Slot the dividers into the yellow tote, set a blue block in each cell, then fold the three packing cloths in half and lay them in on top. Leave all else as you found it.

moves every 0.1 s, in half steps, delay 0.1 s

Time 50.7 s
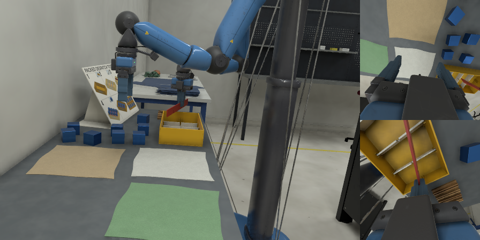C514 R506572595500600501403500523003e575518635 L457546490500600500500500600094e531511511

R506502443498470499500
R505508445498472499500
R503514451498478499500
R501514464497486500500
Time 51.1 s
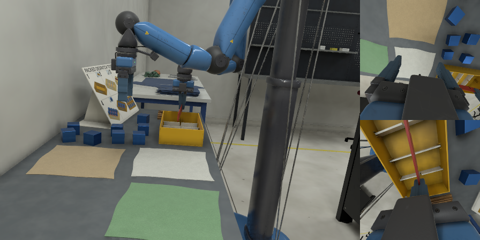C514 R507574584500600501400500505003e569518633 L457546490500600500500500600094e531511511

R500510476497492500500
hold
R500500497
hold
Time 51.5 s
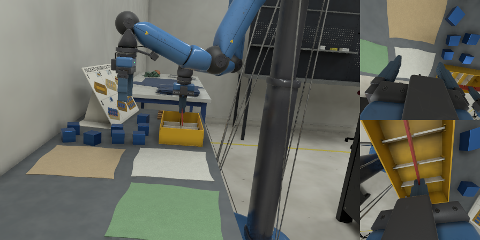C514 R507576580500600499400500499003e568518632 L457546490500600500500500600094e531511511

hold
R500500500
R500502500
R500506500
R500508500497500500500
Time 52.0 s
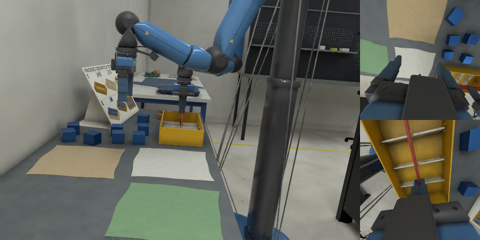C514 R507577580500600499400500499003e568518632 L457547490500600500500500600094e531511511

R500510500
R502510501
R500510500
R500510500
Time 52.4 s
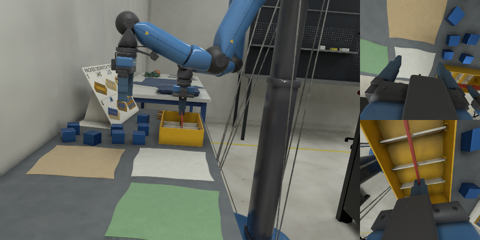C514 R507579580500600498400500499003e568518632 L457546490500600500500500600094e531511511

R500510500
R500510500
R500510500
R500510500
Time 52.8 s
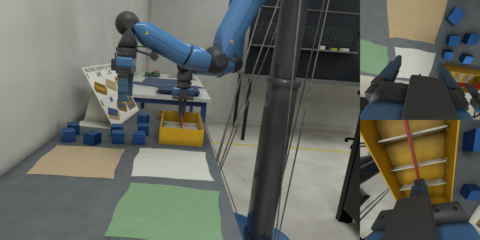C514 R507581580500600498400500499003e568518632 L457547490500600500500500600094e531511511

R503512500
R501510498
R500510500
R500510500
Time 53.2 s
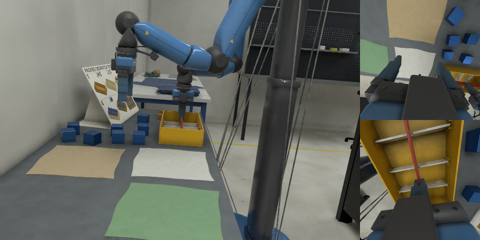C514 R507584580500600498400500499003e568518632 L457546490500600500500500600094e531511511

R500510500
R500508500
R500506500
hold
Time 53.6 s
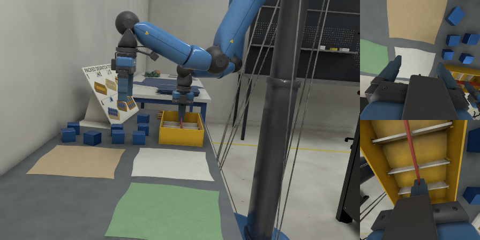C514 R507586580500600498400500499003e568518632 L457546490500600500500500600094e531511511

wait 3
R500500500
R500504500
R500506500
R502506501
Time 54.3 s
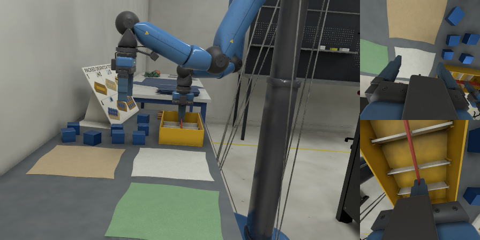C514 R507587580500600498400500499003e568518632 L457547490500600500500500600094e531511511

R500508500
R500508500
R500508500
R500508500
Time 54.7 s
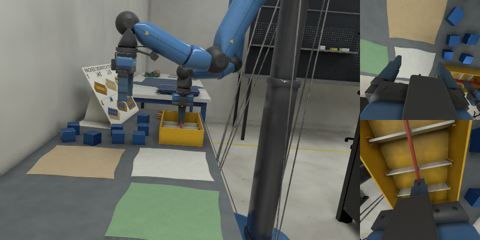C514 R507588580500600498400500499003e568518631 L457546490500600500500500600094e531511511

R500508500
R500508500
R500508500
R500508500502500501500
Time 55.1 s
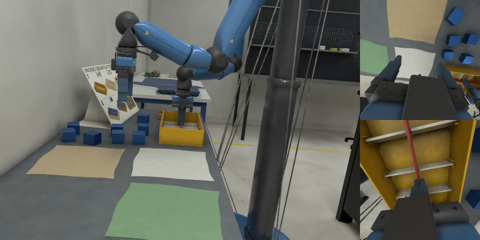C514 R507590580500600498400500499003e567518631 L457547490500600500500500600094e531511511

R502510501
R502510501
R500508500
R500508500
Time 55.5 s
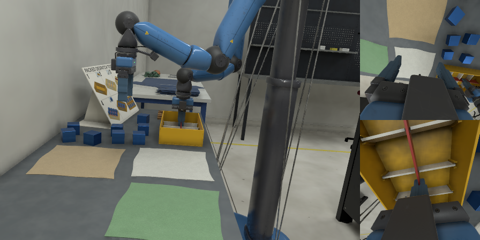C514 R507593580500600499400500499003e567518631 L457546490500600500500500600094e531511511

R500508500
R500508500
R500506500
R502504501
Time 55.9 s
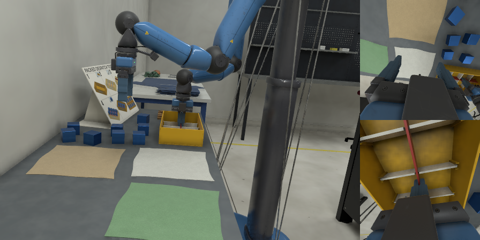C514 R507594580500600499400500499003e567518631 L457546490500600500500500600094e531511511

R502502501
hold
R500502500
hold
hold
R500502500500500500523
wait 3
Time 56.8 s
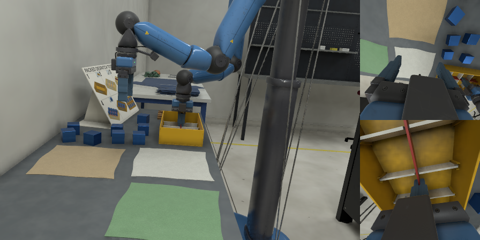C514 R507594580500600499400500499003e567518631 L457546490500600500500500600094e531511511

hold
hold
hold
hold
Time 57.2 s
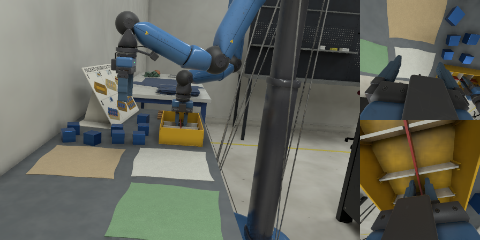C514 R507595580500600499400500499026e567518631 L457547490500600500500500600094e531511511

R500490500
R500480500
R502462501
R502444501
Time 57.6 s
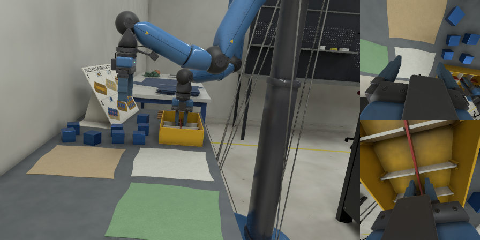C514 R507590580500600499400500499026e567518631 L457547490500600500500500600094e531511511

R500432500
R493430503500502500509
R475446514500504500500
R454470526501508498519
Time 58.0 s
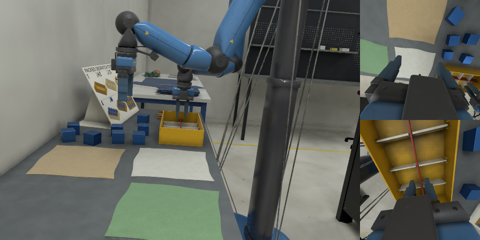C514 R504576581499600499400499501033e568518631 L457546490500600500500500600094e531511511

R439488535501510498500
R431498539501510498506
R428500540502512501500
R428500540502512501506
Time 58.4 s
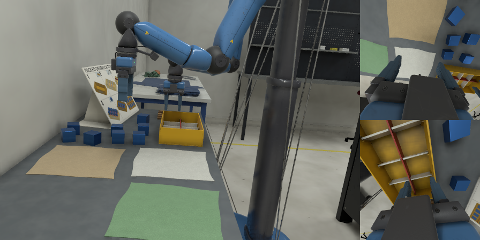C514 R492575588501600499400501508051e561518627 L457547490500600500500500600094e531511511

R429500541502510501500
R431498542500510500506
R429498541500510500500
R429500541502510501505
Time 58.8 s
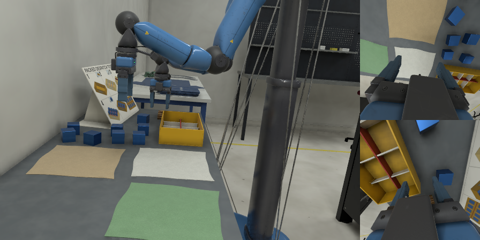C514 R474575598501600499401501517063e550517624 L457546490500600500500500600094e531511511

R432502540502510501500
R436508538500510500500
R454530526500508500500
R476552513
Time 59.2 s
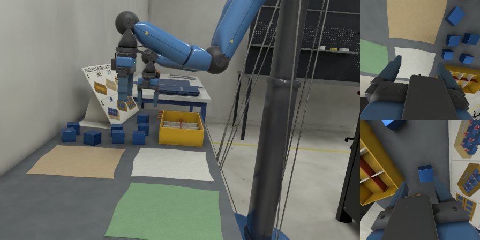C514 R461578606501600499403501524068e539514624 L457547490500600500500500600094e531511511

R495560504
R500558500500500503500
R503544500
R501524498
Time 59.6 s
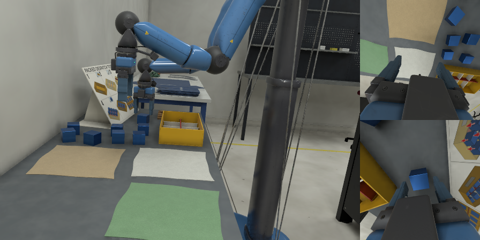C514 R460590607500600500403501524068e536513623 L457546490500600500500500600094e531511511

R500510500
hold
hold
hold
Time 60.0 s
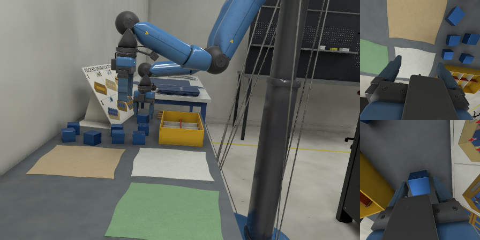C514 R460592607500600500403500524068e536513623 L457547490500600500500500600094e531511511

R500500500500500500460
R500500500500500500460
R500500500500500500460
R500498500500500500460
R500498500500500500460
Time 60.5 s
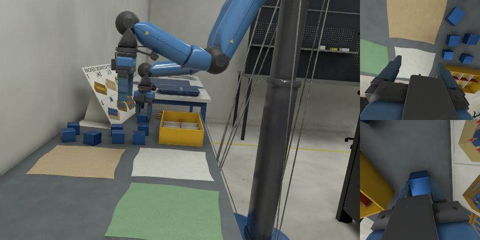C514 R460592607500600500403500524048e536513623 L457547490500600500500500600094e531511511

R500498500500500500490
R500498500500500500490
R500498500500500500490
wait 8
R500488500
R500474500
R500456500
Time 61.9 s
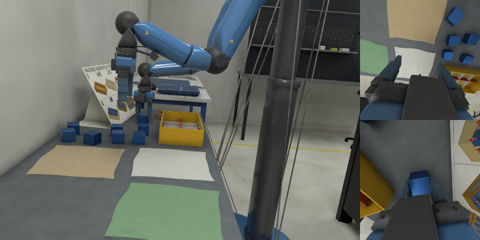C514 R460590607500600500403500524048e537513623 L457547490500600500500500600094e531511511

R503438500
R503422500
R504416498
R515428496500498500500
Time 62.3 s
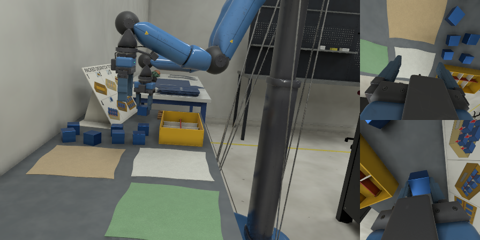C514 R460576607500600500403500524048e539514624 L457547490500600500500500600094e531511511

R535448493500492500500
R561472487501488498500
R580490483501484498500
R589498482500482500500
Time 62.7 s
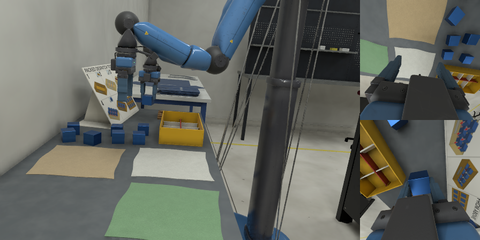C514 R472567604500600500401500516048e549517625 L457547490500600500500500600094e531511511

R589498482500484500500
R586498482500484500500
R580502483500484500500
R561516487498486499500
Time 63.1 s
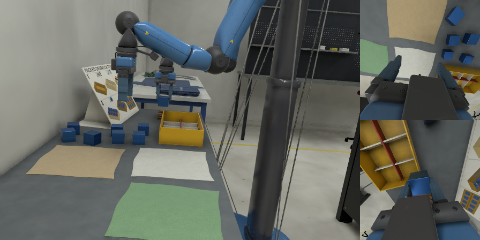C514 R489567601499600500400499505048e565518629 L457546490500600500500500600094e531511511

R537528492498492499500
R518528496
R506522499
R500512500
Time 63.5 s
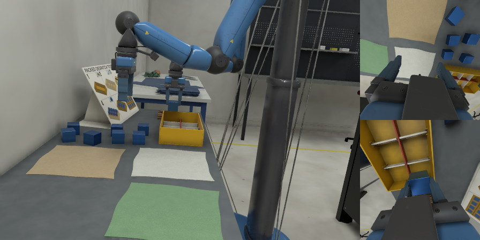C514 R496572599500600500400500500048e570518631 L457546490500600500500500600094e531511511

R500502500
hold
hold
hold
R500500500
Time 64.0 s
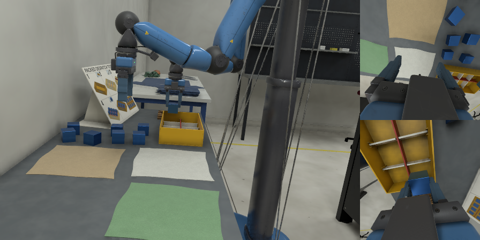C514 R496573599500600500400500500048e570518631 L457546490500600500500500600094e531511511

R500504500
R500508500
R502510501
R502510501
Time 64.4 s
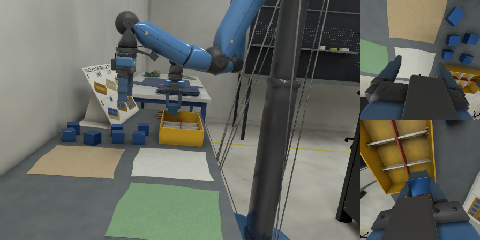C514 R496576599500600500400500500048e570518631 L457547490500600500500500600094e531511511

R502508501500498500500
R500508500
R500508500
R500508500
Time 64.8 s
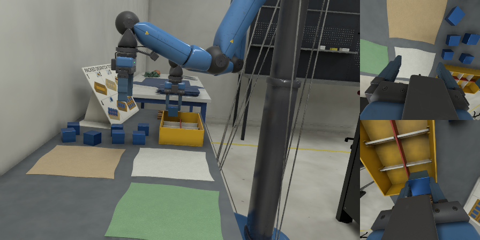C514 R496578599500600500400500499048e570518631 L457547490500600500500500600094e531511511

R500510500
R502510501
R502508501
R502508501
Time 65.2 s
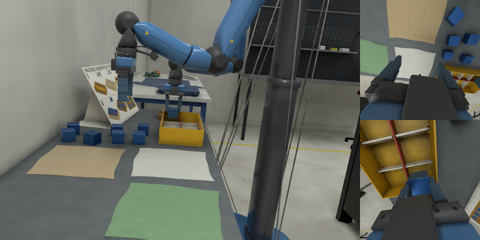C514 R496580599500600500400500499048e570518631 L457547490500600500500500600094e531511511

R500510500
R500510500
R500508500
R500508500
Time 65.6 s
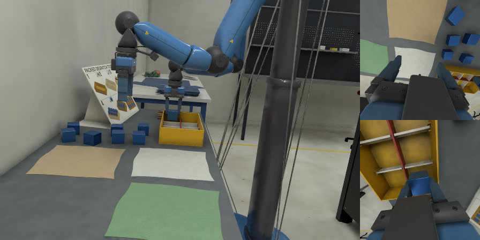C514 R496583599500600500400500499048e570518631 L457547490500600500500500600094e531511511

R500508500
R501508498
R503510500
R502510501
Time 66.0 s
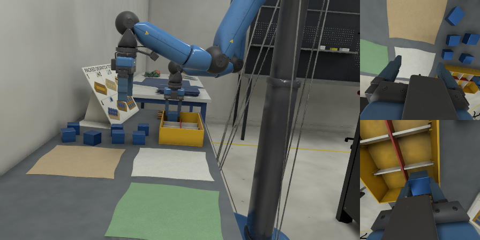C514 R497586599500600500400500499048e570518631 L457547490500600500500500600094e531511511

R500508500
R500508500
R500510500
R500510500
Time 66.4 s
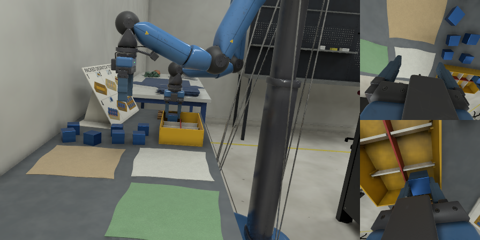C514 R497588599500600500400500499048e569518631 L457547490500600500500500600094e531511511

R500508500
R500506500
R500506500
R500504500
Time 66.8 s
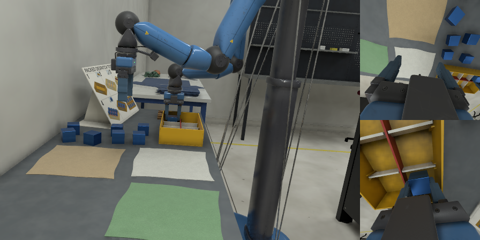C514 R496590599500600500400500499048e569518631 L457547490500600500500500600094e531511511

hold
hold
R500500500503500500510
R500500500503500500505
R501498498500500500500
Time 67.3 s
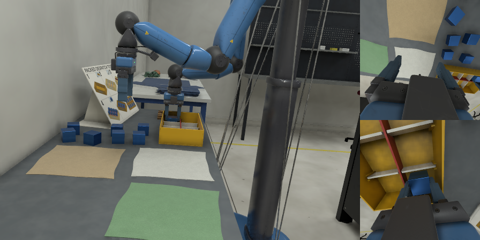C514 R496591599500600501400500499048e568518631 L457547490500600500500500600094e531511511

hold
hold
R502500501
hold
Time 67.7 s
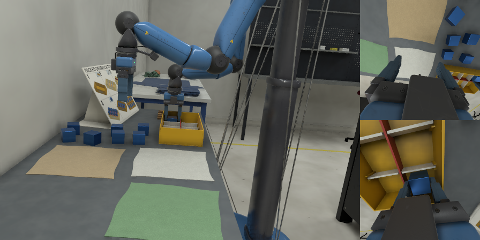C514 R497590599500600501400500499053e569518631 L457546490500600500500500600094e531511511

hold
hold
hold
R500490500
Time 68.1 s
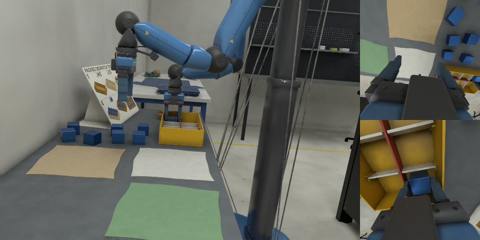C514 R497590599500600501400500499053e569518631 L457547490500600500500500600094e531511511

R500478500
R500462500
R500448500
R495440494
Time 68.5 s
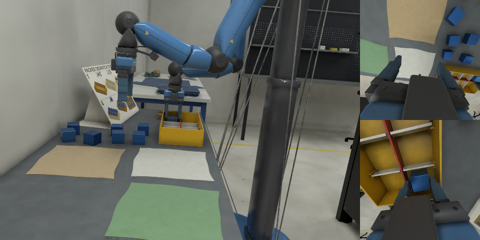C514 R496584599500600501400500499053e569518631 L457547490500600500500500600094e531511511

R486446482500500500506
R468466462500498500500
R452486446500498500510
R448498439498498499500
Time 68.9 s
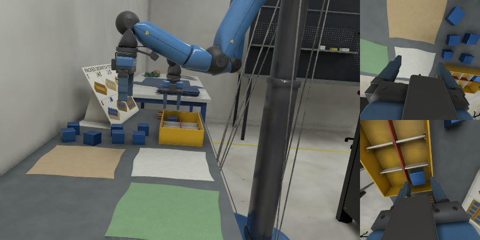C514 R490575592500600501400500498063e561518628 L457546490500600500500500600094e531511511

R446500437498498499503
R448500439500496500500
R449498437
R450498435499496502500
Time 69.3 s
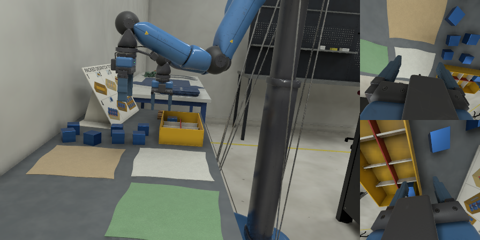C514 R480575580500600501400500496066e547516619 L457547490500600500500500600094e531511511

R453498435499494502504
R453500438500494500500
R456506442500496500500
R467528460497496500500
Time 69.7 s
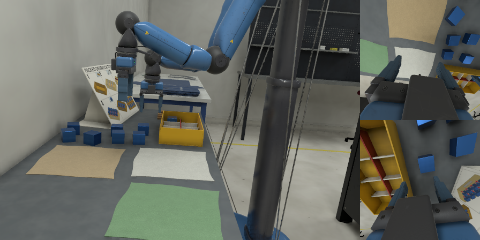C514 R468576564500600501400500492070e534510608 L457546490500600500500500600094e531511511

R483552478
R495562494
R500558500
R502542501
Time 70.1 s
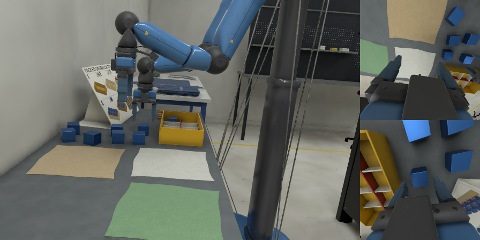C514 R466588561500600500400500491070e529507605 L457547490500600500500500600094e531511511

R500524500
R500510500
hold
hold
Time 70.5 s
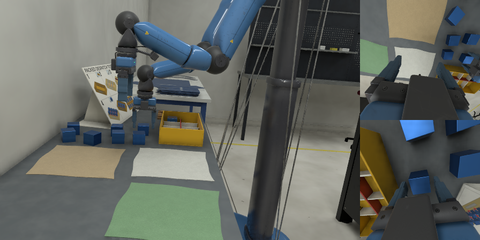C514 R466591561500600499400500491070e528507604 L457547490500600500500500600094e531511511

R502500501500500500460
R502500501500500500460
R500500500500500500460
hold
R500498500500500500460
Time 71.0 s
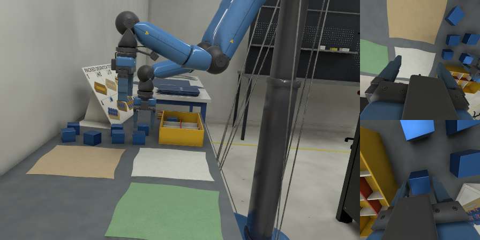C514 R466591561500600499400500491048e528507604 L457546490500600500500500600094e531511511

R500498500500500500490
R500498500502500501490
R500498500502500501490
R500500500500500500500
